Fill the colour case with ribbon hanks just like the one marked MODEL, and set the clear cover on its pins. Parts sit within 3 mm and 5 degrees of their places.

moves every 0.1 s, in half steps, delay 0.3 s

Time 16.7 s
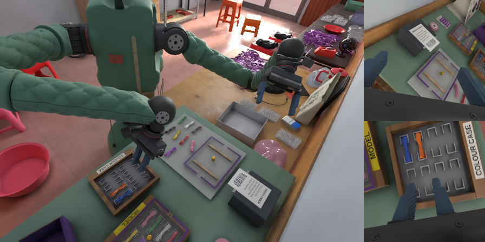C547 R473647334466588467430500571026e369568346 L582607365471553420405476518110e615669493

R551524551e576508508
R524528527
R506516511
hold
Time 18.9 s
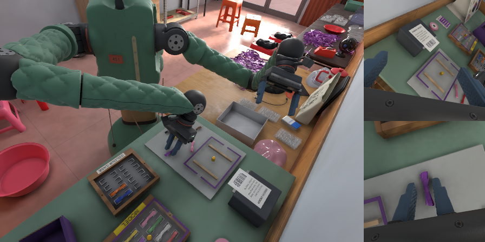C547 R496659355466589468431500572026e398569348 L582607365471553420405476518110e616669493

hold
hold
hold
hold
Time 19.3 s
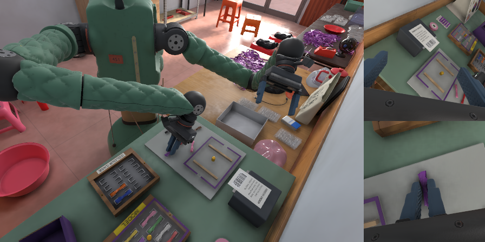C547 R496660355466589468431500572011e398570347 L582607365471553420405476518110e616669493

R496484501
R496462499
R473450483
R435448456
R404456434
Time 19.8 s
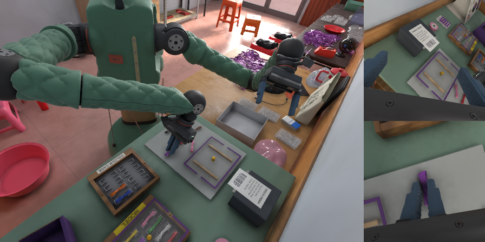C547 R496659355466589468431500572011e397569347 L582607365471553420405476518110e616669493

R393472424
R390488422500498500500
R390496422e398502504
R397506427
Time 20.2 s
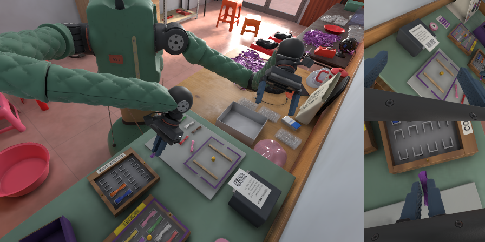C547 R481649344467589468431500572011e382564347 L581607365471553420405476518110e616669493

R404516432498498500500
R422526446
R451528468
R478520487
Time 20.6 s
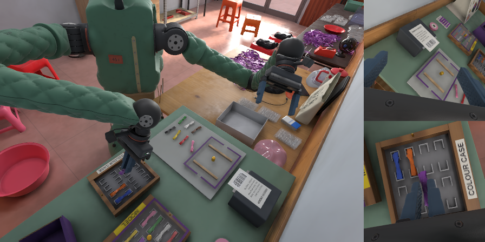C547 R458649327467589468430500571011e357564348 L582607365471553420405476518110e616669493

R494508497
hold
hold
hold
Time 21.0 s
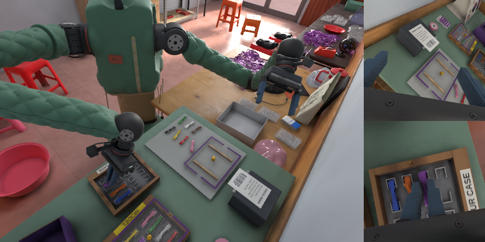C547 R449655321467589467429500571011e347568349 L582607365471553420405476518110e615669493

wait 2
R501496504
hold
R498498502
hold
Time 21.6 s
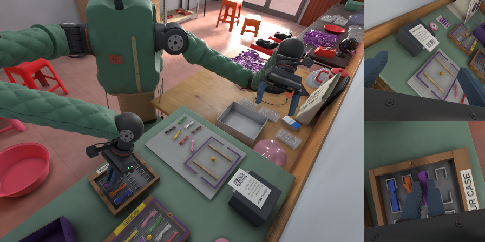C547 R449655321467589467429500571011e346568349 L582607365471553420405476518110e616669493

hold
R498500502
R498504502
R498506502
R498508500
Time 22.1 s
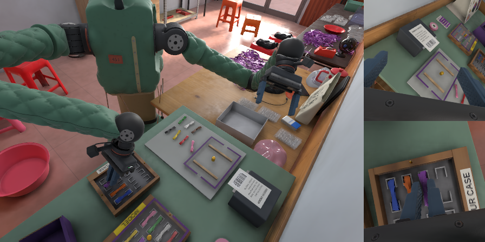C547 R449655321467589467429500571011e347568349 L582607365471553420405476518110e616669493

R498510500
R498508502
R498508502
R498504502
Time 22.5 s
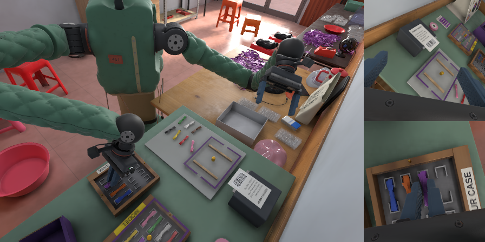C547 R449657321467589467429500571011e347569348 L582607365471553420405476518110e616669493

R498500502500500500510
R498498502500500500507
hold
hold
